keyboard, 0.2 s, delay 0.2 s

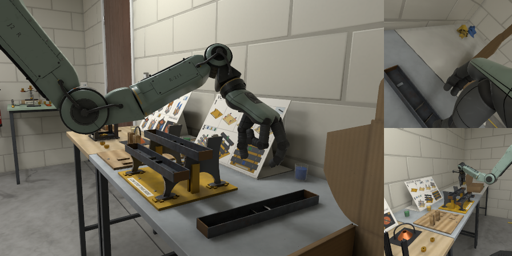R 168 187 664, 0 100 -1, 73 -1 -68, 64, tips 19 15 149, 30 97 150, 8 97 150, -13 48 80. Base. Camera 329, 0 18 98, 100 -1 0

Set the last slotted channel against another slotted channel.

> d3 f37 s3 e7
